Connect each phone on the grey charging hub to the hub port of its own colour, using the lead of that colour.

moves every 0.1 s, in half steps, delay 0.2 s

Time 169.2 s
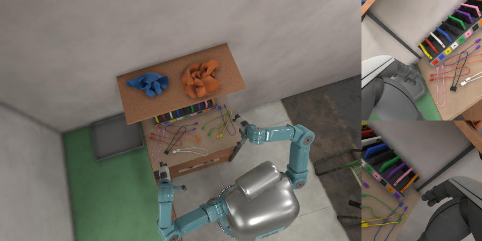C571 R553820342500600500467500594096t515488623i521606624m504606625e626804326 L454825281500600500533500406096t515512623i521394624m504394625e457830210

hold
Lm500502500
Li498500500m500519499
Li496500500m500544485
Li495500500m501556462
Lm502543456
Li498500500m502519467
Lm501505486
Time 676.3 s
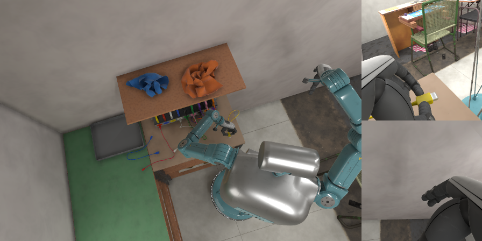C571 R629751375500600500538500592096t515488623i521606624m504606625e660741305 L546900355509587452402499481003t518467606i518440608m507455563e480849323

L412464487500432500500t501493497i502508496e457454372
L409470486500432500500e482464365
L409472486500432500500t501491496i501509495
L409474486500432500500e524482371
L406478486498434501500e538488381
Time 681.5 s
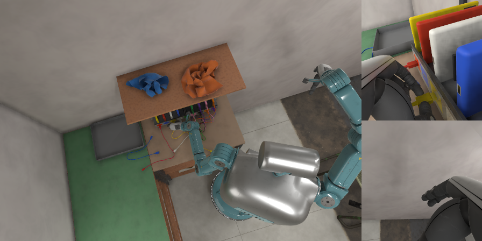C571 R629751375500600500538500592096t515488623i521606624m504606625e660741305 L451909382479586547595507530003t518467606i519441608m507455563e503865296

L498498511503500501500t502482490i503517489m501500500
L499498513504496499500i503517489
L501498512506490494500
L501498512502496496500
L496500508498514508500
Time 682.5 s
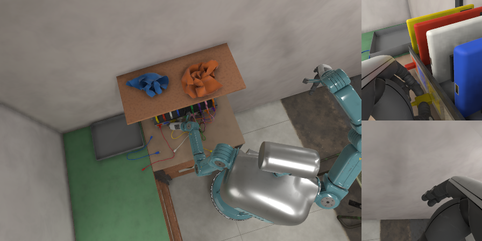C571 R629751375500600500538500592096t515488623i521606624m504606625e660741305 L451909383479585548596508528003t516466606i518441608m507455563e503865296

hold
L500500507t504487493i503513492
L499500506t501495498i501505498
L501500504t500501500i499500500
L501500504t499502500i498499500
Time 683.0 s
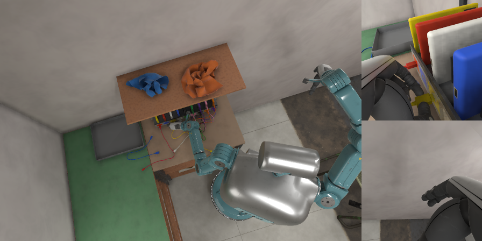C571 R629751375500600500538500592096t515488623i521606624m504606625e660741305 L451909383479585548595507531003t517466606i519441608m507455563e503865297

L502502496499502498500t500503501i499498500
L505504489498502497500t500503501i500498500
L506504484497500495500e489496483
L507504481497500495500t500502500e482492481
L507502481497500495500t500500499e481490479
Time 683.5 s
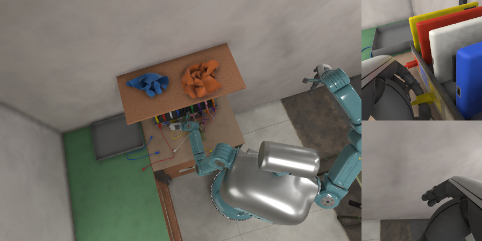C571 R629751375500600500538500592096t515488623i521606624m504606625e660741305 L451909382480586548595506529006t516468607i518438608m507455563e503865296

L505504482497500495500t501497500i500503500m499501511e483492482
Lt501495500i500505500
Li500505500
L499500503t501497500i501506500
L498500504t500498500i501506500
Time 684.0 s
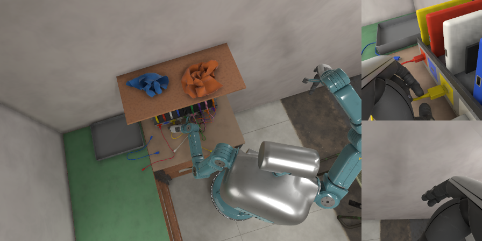C571 R629751375500600500538500592096t515488623i521606624m504606625e660741305 L453910378484587546596503529003t517467607i518441608m506457573e499863292

Lt500498500i501506500
L499498503t500498500i501506499
Lt500497500i500500499
Lt500497500
L499500503t500500499i500502498
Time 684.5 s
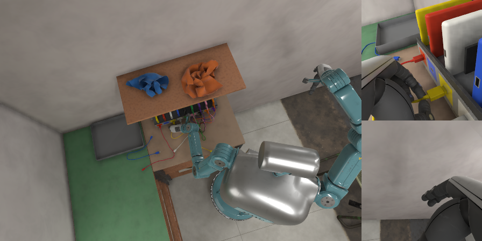C571 R629751375500600500538500592096t515488623i521606624m504606625e660741305 L452910378484587546595503530000t518463607i519447609m506457574e499863292

Lt501498498i501506497m500500499
Lt501497498i501508497m500500497
Lt501495497i502507496m500500497
L499500503t501493496i502509495m500500497
L498500508t501491495i502510494m500500497
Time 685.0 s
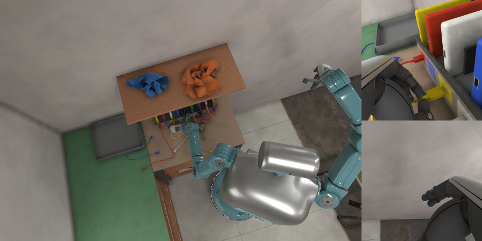C571 R629751375500600500538500592096t515488623i521606624m504606625e660741305 L452910378484587546596503530000t518462606i519448608m506457573e499863292

L496498512t501490495i501511494m500500497
L497498514t501489494i502511493m500500497
L497498517m500500497
L497498521502498499500m500500497
L497496524m500500497
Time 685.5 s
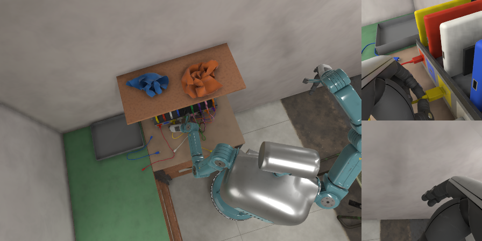C571 R629751375500600500538500592096t515488623i521606624m504606625e660741305 L452910379483588545595503530000t518462605i520449607m506456568e499863293

L496496527501498502500m500500497
L496494529501498502500m500499498
L498494530
L497492531502500499500m500499499
L497490531503498501500
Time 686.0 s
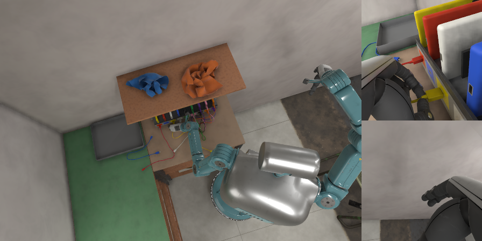C571 R629751375500600500538500592096t515488623i521606624m504606625e660741305 L452910380482588545594503533000t518462605i520449607m506456563e500864295

L496488534501500502500
hold
hold
L497490524503508501500t502490495i502511494
L498492516503514501500t501496498i500504497m500501504
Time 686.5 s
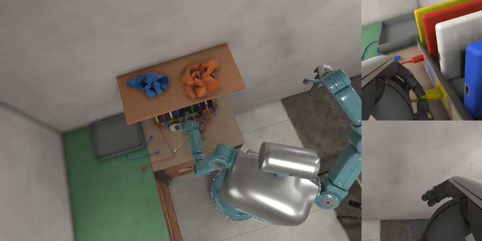C571 R629751374500600500538500592096t515488623i521606624m504606625e660741305 L452910380481588544594503535000t517462605i520448606m506455563e500864297

L500496507t501504500i499494500m500501506
L503496501t500508503i498488501m500500507
L504492495t500509503i498488501m500500505
L505486489t501508503i499490501
L507476481497502499500t500503500i499497500m500500502
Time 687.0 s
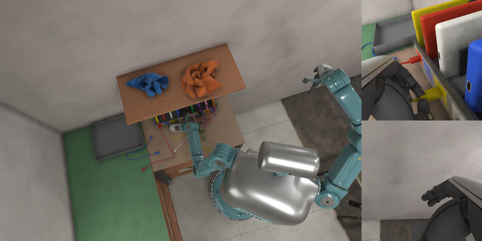C571 R629751375500600500538500592096t515488623i521606624m504606625e660741305 L452910380484587547596502529000t517464605i519443607m506456568e500864294

L508464476499504498500m500500502e489490469
L508450473502512499500t500499499i500501500m500500504e480484456
L507438471502520499500i500501500m500500502e474476447
L509428470502524499500m500500502e471470442
L507426471502526499500e467464443
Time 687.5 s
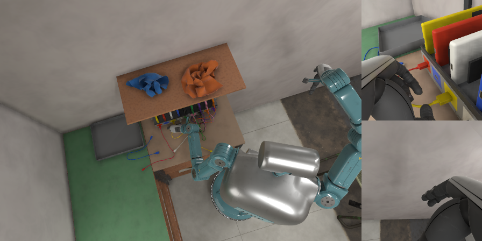C571 R629751375500600500538500592096t515488623i521606624m504606625e660741305 L454902375486587547597502525010t517471607i517435608m506456572e498862287

L508440476502522499500
L506456484502516499500
L503476493500510500500
hold
L500500500
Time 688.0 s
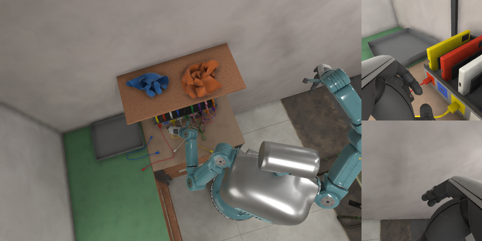C571 R629751375500600500538500592096t515488623i521606624m504606625e660741305 L456885369496586550600501506009t518470607i517435608m506456574e491854274

hold
hold
B498503500
B491511500
B481522500
B472532500
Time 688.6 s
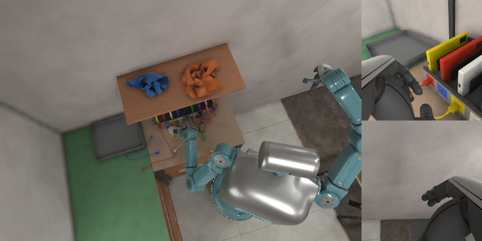C571 R629751375500600500538500592096t515488623i521606624m504606625e659741305 L456884368497586550600501504009t518470607i517435608m506456574e490854273

B466540500
B463544500
B463544499
B466540499
B472533500
